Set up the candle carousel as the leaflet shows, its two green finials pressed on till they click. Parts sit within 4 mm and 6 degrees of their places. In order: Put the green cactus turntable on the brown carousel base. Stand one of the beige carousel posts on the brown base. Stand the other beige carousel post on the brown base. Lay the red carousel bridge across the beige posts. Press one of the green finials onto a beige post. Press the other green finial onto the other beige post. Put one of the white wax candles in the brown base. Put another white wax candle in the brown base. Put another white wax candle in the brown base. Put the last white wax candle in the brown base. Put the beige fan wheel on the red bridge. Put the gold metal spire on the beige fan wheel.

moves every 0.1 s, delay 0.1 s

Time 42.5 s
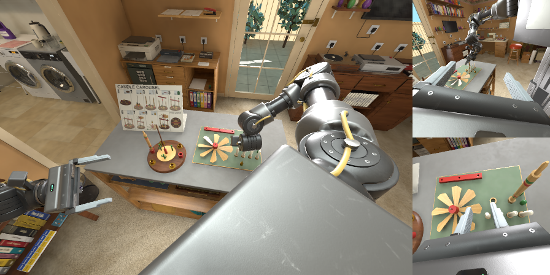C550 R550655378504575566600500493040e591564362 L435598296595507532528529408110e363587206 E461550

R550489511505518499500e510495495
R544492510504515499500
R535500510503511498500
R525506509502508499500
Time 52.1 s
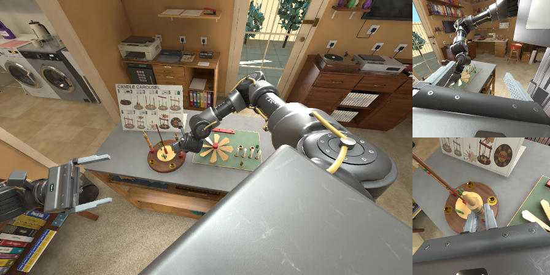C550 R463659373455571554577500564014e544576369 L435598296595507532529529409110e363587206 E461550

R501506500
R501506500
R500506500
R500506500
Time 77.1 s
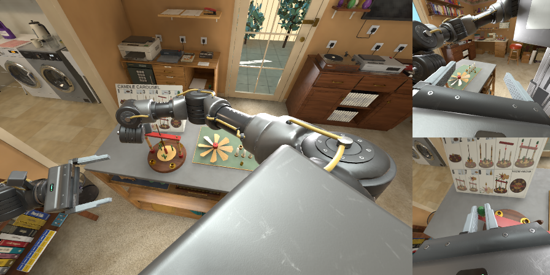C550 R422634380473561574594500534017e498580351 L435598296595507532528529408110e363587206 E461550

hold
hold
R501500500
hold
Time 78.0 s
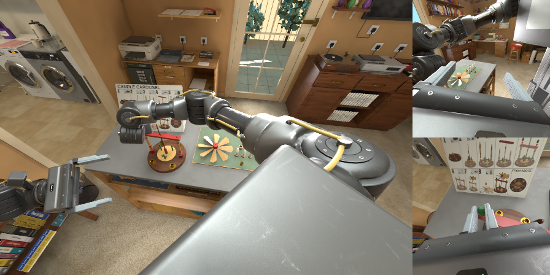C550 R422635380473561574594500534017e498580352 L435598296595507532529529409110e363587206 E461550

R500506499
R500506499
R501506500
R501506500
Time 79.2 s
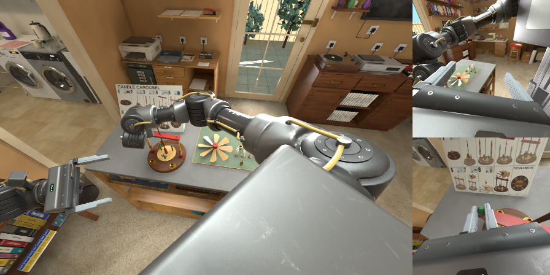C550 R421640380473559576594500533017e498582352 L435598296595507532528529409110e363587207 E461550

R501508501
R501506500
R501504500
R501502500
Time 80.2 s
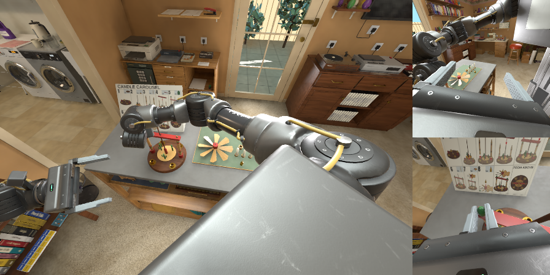C550 R422639380473560575594500534017e498582351 L435598296595507532528529409110e363587206 E461550

hold
hold
R501498500
R501495498
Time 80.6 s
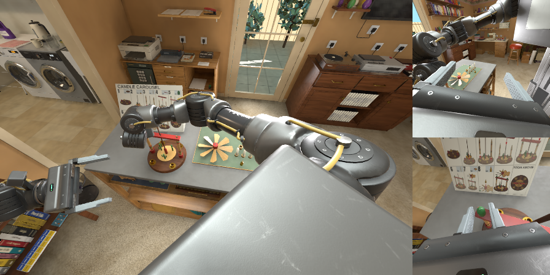C550 R422640379473560575594500534033e499582351 L435598296595507532529529409110e363587206 E461550

R502490496
R502484491e493494497
R502478488500499500500e485471500
R504474490500498500500e480440503
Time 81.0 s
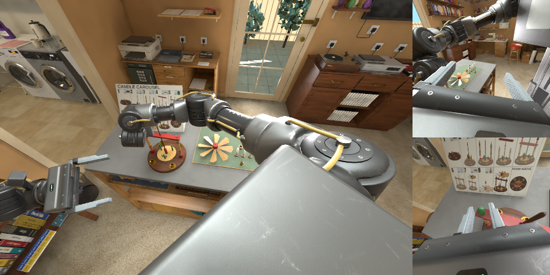C550 R422635377473560575594501534033e496578351 L435598296595507532529529408110e363587206 E461550

R511474497500497499500e490436507
R520478508500494499500e515454517
R526484517500490499500
R532487526500486500500
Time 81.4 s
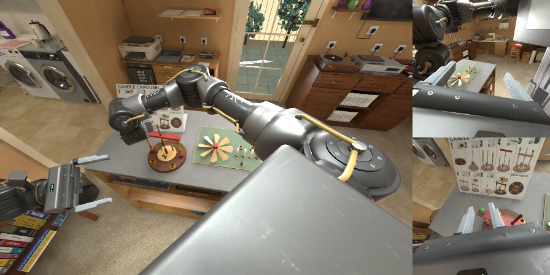C550 R428626378467560573591500541033e501559358 L436598296595507532529529409110e364587207 E461550

R537487531501482500500
R539488529501481501500
R541489526501481501500
R541491521501481501500
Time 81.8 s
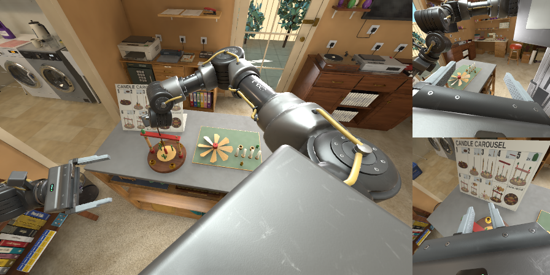C550 R439621387454559566581499558033e524554368 L435598296595507532529528408110e363587206 E461550

R543494519501481502500
R543498516501483502500e578500499
R543502513501485502500
R543506508501486502500
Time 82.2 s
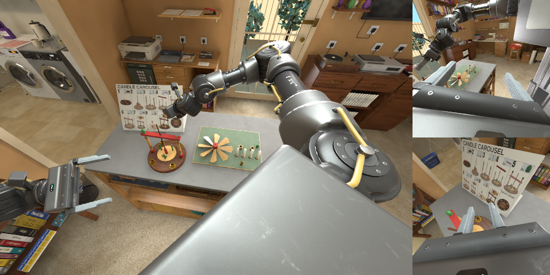C550 R456619395438558553565499576033e558553372 L435598296595507532529529409110e363587206 E461550

R544509503501487502500
R546513499501488502500
R549517497500488501500
R551520495500489501500
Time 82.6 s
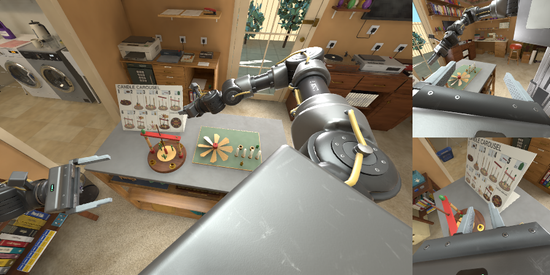C550 R476624397428556541549500587033e586557365 L435599296595507532529529409110e363587206 E461550

R552521495500490501500
R553523495500492500500
R553522495500493499500
R553522495499493499500
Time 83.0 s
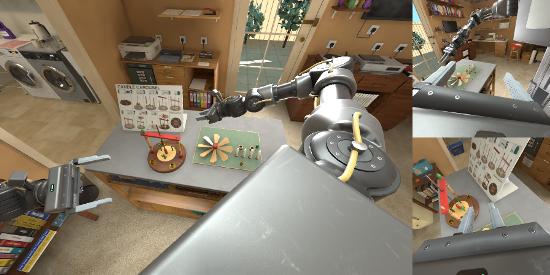C550 R494631395423555532538500592033e599559358 L435599296595507532528529408110e363587206 E461550

R552522495499494499500
R552523495499495498500
R553523496499495497500
R553523496499495497500
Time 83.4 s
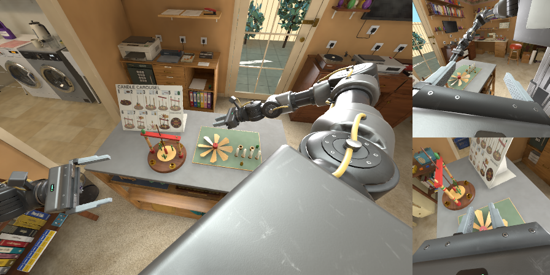C550 R518641393422557524529500596033e613560348 L435599296595507532529529409110e363587206 E461550

R552523496499496497500
R552523496499497497500
R552523496499497497500
R553523496499496497500
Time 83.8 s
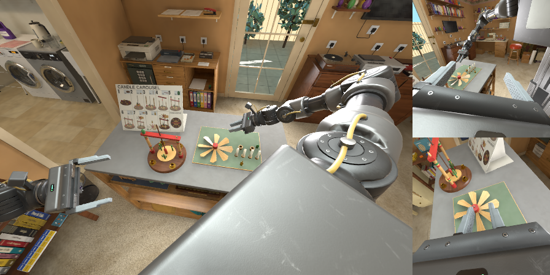C550 R537650392423561520525500597033e617559344 L435599296595507532529529409110e363587206 E461550

R552523496499496497500
R553523496500497496500
R552523496500497496500
R549522496499497497500
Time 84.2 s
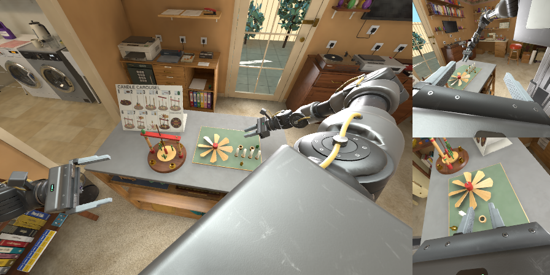C550 R561660391425565515519500598033e618561342 L435599296595507532529529409110e363587206 E461550

R545521496499497497500e494516503
R535522497
R523523498500499499500
R510518499
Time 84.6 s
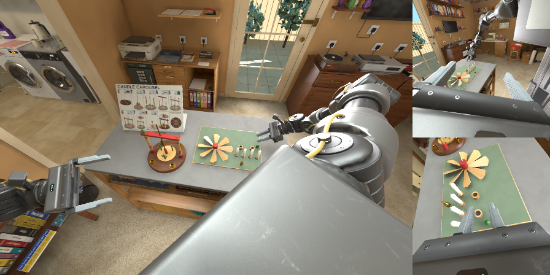C550 R578668389427567511516500599033e615568345 L435598296595507532529529408110e363587206 E461550

R504513499
R501506500500500499500
R500503500
hold
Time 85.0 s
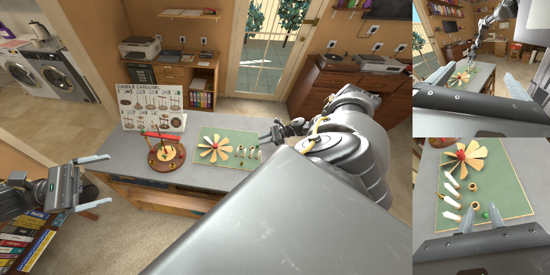C550 R580673389427568511515500599033e613573345 L435598296595507532529529408110e363587206 E461550

hold
hold
R500504501
R500509501
R500517501500500501500
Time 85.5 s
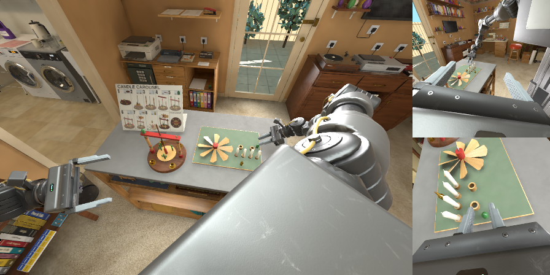C550 R580674390428568511515500599033e612575345 L435598296595507532528529409110e363587206 E461550

R500522501
R500522499
R500518499
R500513499
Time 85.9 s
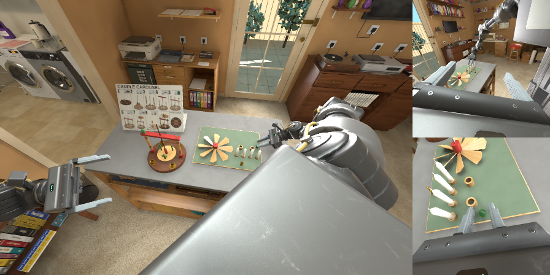C550 R580682390427567511515500599033e608587343 L435598296595507532528529408110e363587206 E461550

R500508500
R500504500
hold
hold
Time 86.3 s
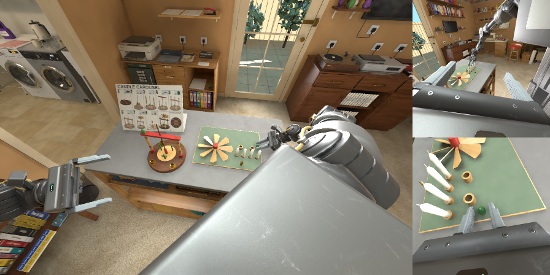C550 R580685390427567511515500599033e608591342 L435598296595507532528529409110e363587206 E461550

R500500500501500500467
hold
hold
hold
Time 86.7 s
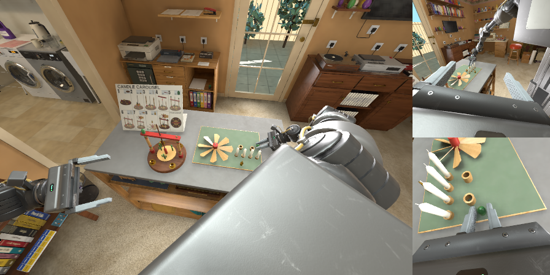C550 R580685390427567511515499599017e608591342 L435598296595507532529529409110e363587206 E461550

hold
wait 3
R500493501499500500500
R499487501
R497480501
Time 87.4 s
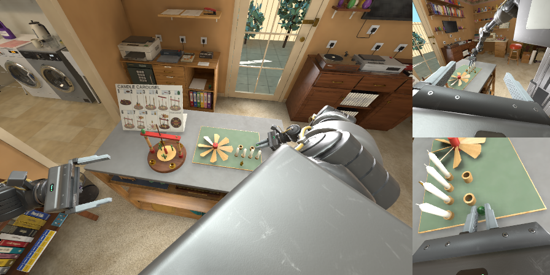C550 R580684390427567511515500599017e608587343 L435598296595507532528529408110e363587206 E461550

R493478499
R484478497500501499500
R472480495500502500500e512461502
R459480493499502500500e513466498
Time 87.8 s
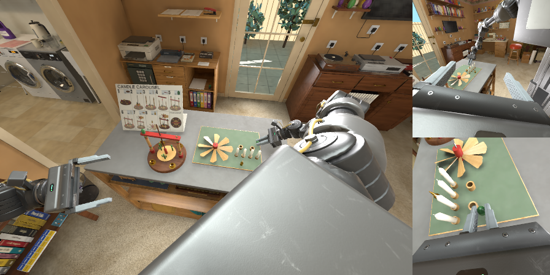C550 R577677390427568512516500599017e611576346 L435598296595507532528529408110e363587206 E461550

R450478491499501500500
R446477491500502500500
R446476491500502500500
R446477491500502500500
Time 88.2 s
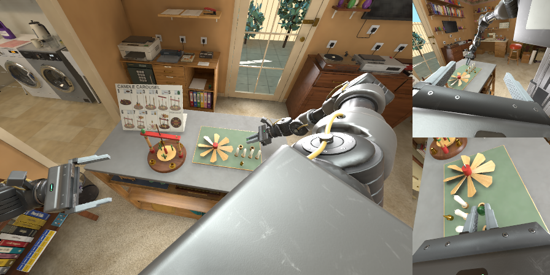C550 R558668387428567514519500598017e615564345 L435598296595507532528529408110e363587206 E461550

R446476492500502500500
R446477492500503500500
R446477492500503500500
R445477491499502500500
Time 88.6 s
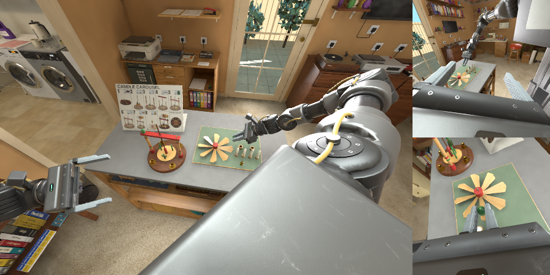C550 R537659383428568517522500597017e616561345 L435598296595507532528529408110e363587206 E461550

R445477491499502500500
R446477491500503500500
R446478491500503500500
R446477492500503500500
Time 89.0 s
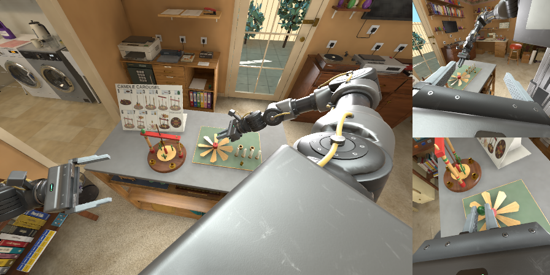C550 R512649379429568519527500596017e608563352 L435598296595507532528529408110e363587206 E461550

R446477492500502500500e468503522
R446477492500503500500e464502523
R446477491500503500500e460499524
R447478491500503500500
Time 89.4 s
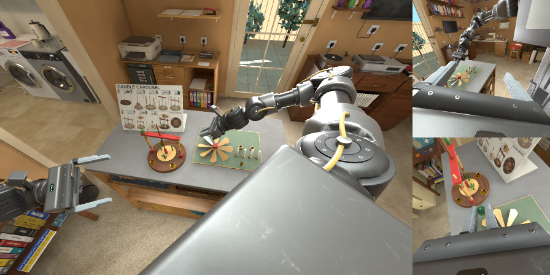C550 R493641376430568522530500596017e598565358 L435598296595507532528529409110e363587206 E461550

R448478492500502500500
R454481493500502500500
R463486494500502500500
R474496496
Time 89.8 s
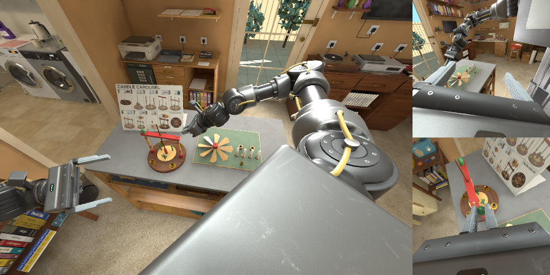C550 R472632372430568524533500594017e580564366 L435598296595507532529529408110e363587206 E461550

R483505497500501500500
R492510498
R497510499
R500507500
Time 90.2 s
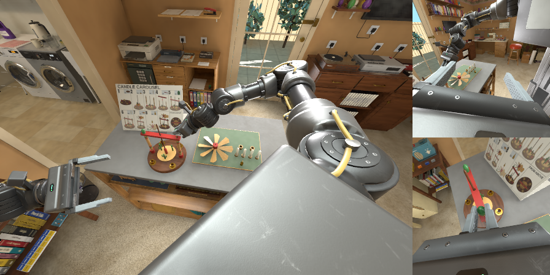C550 R464633371431568525534500594017e571565369 L435598296595507532529529409110e363587206 E461550

R500503500
hold
hold
hold
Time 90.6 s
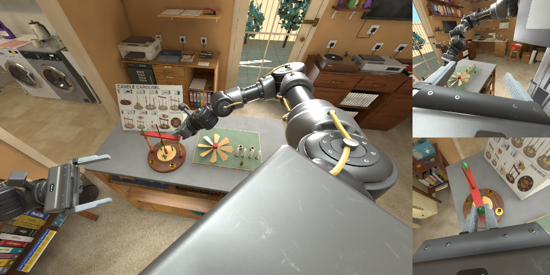C550 R464635371431568525534500594017e571567369 L435598296595507532529529409110e363587206 E461550

R501501500
R501503499
R501505499501500500500
R501506499
R500506500
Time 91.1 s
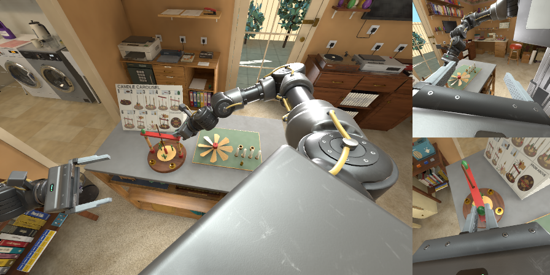C550 R464636371431568526534500594017e571568368 L435598296595507532529529408110e363587206 E461550

R500506500
R500506499
R500506499
R500506500
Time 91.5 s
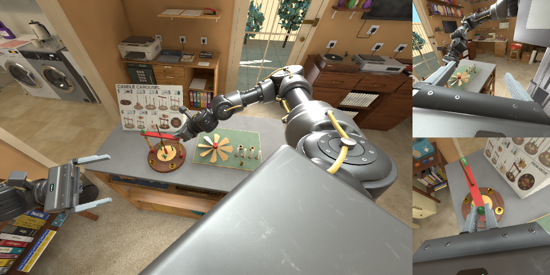C550 R464639370431568526534500594017e571569368 L435598296595507532529529408110e363587206 E461550

R500506501
R500506500
R500508500
R500510500
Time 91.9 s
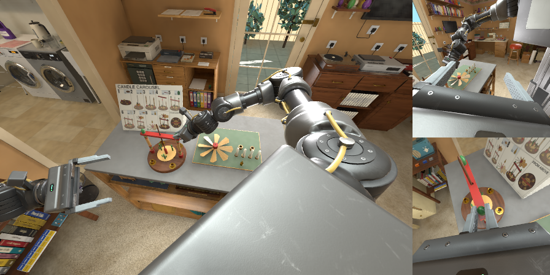C550 R464640371430567526534500594017e571571368 L435598296595507532528529409110e363587207 E461550

R500511500
R501510500
R502507500
R502505500
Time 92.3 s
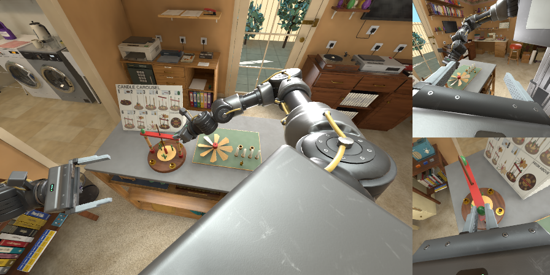C550 R463640371430566526535500594017e571571368 L435598296595507532528529409110e363587207 E461550

R502503501
R501501501
R501500500
hold
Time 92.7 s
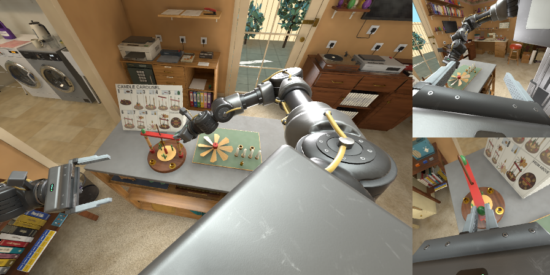C550 R464640371430567526534500594017e571571368 L435598296595507532529529409110e363587206 E461550

hold
R501500500500500500516
Re497495501
hold
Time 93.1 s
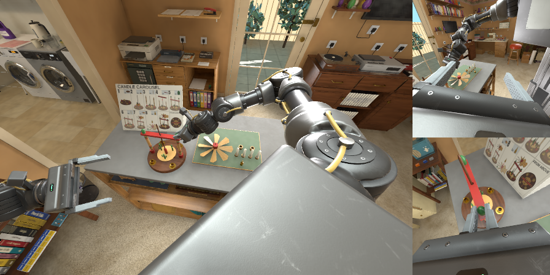C550 R464640371430567526534500594019e571570368 L435598296595507532528529409110e363587206 E461550

hold
hold
R502498499
R505495497
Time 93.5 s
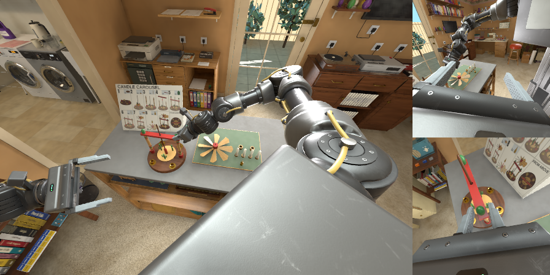C550 R465640371431567526534500594033e571569368 L435598296595507532529529408110e363587206 E461550

R510490496
R515486495
R520484493
R526484493
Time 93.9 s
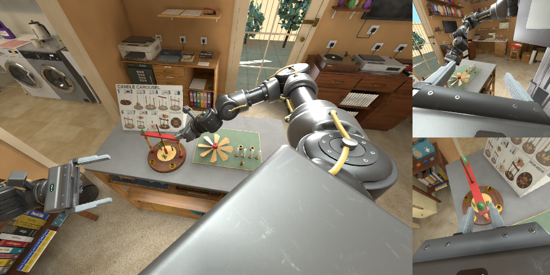C550 R469636369431567526535500594033e575567368 L435598296595507532529529408110e363587206 E461550

R532491495500499499500
R537503499499498498500
R543513501499497498500
R548519503499496498500
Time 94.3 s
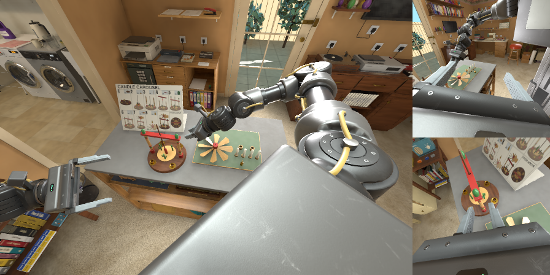C550 R485635368431569524532500595033e591564362 L435598296595507532529529409110e363587206 E461550

R551520503499496498500
R551520503499496498500
R552520503499496498500
R551520503499496498500
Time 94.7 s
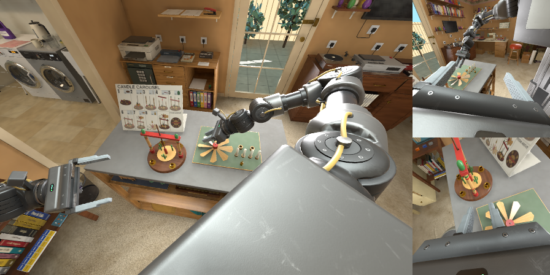C550 R503642369432571519528500596033e604563354 L435598296595507532528529408110e363587206 E461550

R551521503500496497500
R551521503500496497500
R552520503499496498500
R552520503499497498500
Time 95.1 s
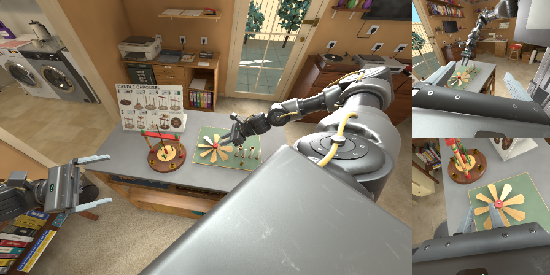C550 R523650371434573515522500598033e615560346 L435598296595507532529529409110e363587206 E461550

R552521503499497498500
R551520503500496497500
R545518503500497497500
R539517503500497498500
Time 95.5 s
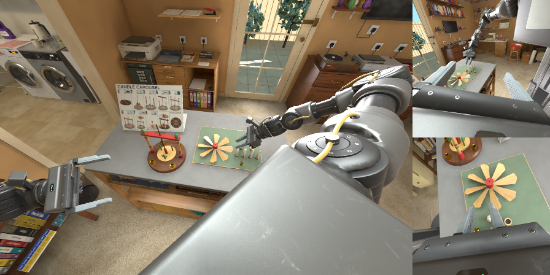C550 R546659372436576511517500599033e621557339 L435598296595507532529529409110e363587206 E461550

R527516502
R514517502500499499500
R504515502500499499500
R498511501
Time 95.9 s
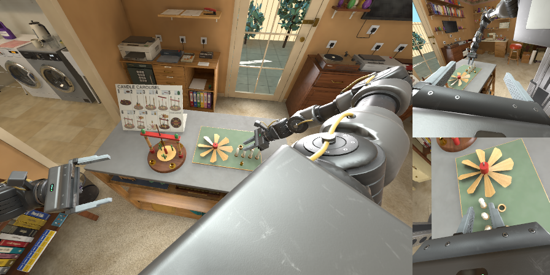C550 R553665373436576510515500599033e621558340 L435598296595507532528529409110e363587206 E461550

R497506501
R497503500
hold
hold
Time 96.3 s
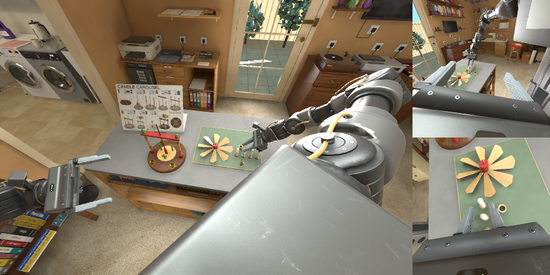C550 R553668373436577509514500599033e619560341 L435598296595507532529529408110e363587206 E461550

R500500500
R497503500
R493507501499500500500
R489512501
R486516502
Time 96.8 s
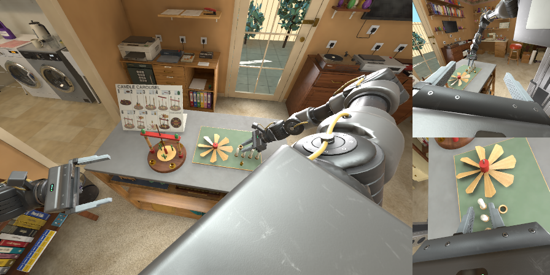C550 R551670374436577509514500599033e617562344 L435598296595507532529529409110e363587206 E461550

R486516501
R488513502e487509511
R492509501
R494506501
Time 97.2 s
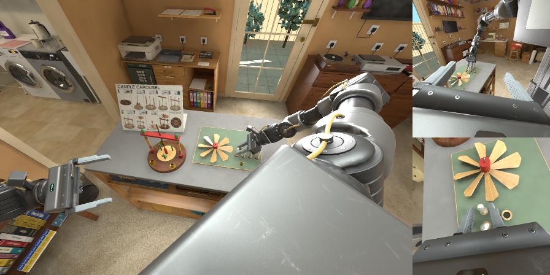C550 R546675374436577509514501599033e612566348 L435598296595507532529529408110e363587206 E461550

hold
hold
hold
R500500500500500500476
R500500500
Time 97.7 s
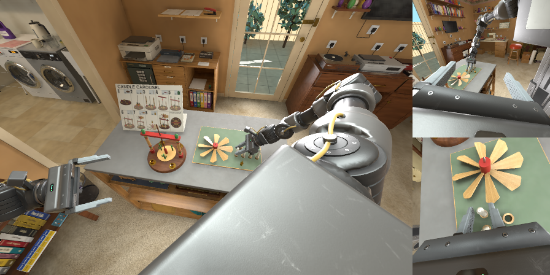C550 R545677374436577509514500599033e611567348 L435598296595507532528529409110e363587206 E461550

hold
hold
hold
hold
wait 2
